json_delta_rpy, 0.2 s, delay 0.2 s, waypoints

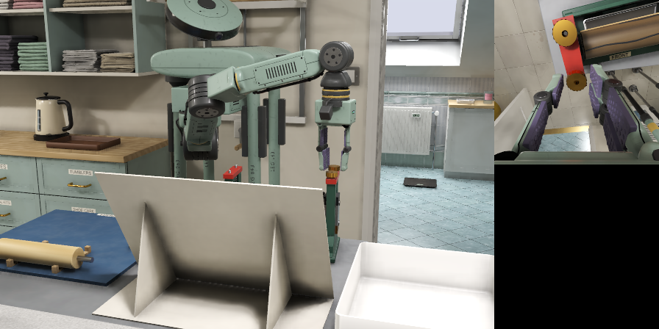R 547 491 1075, 0 0 -100, -11 -99 0, 34. Base. Camera 1814 730 1358, -92 -33 -22, -34 94 -1

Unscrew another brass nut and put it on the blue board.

{"arm": {"position": {"x": 1.0, "y": -0.1, "z": -1.0}, "rotation": {"roll": 0.0, "pitch": 0.0, "yaw": -47.5}, "grip": 0.19}, "base": {"forward": 0.0, "left": 0.4, "turn_left": 0.0}}
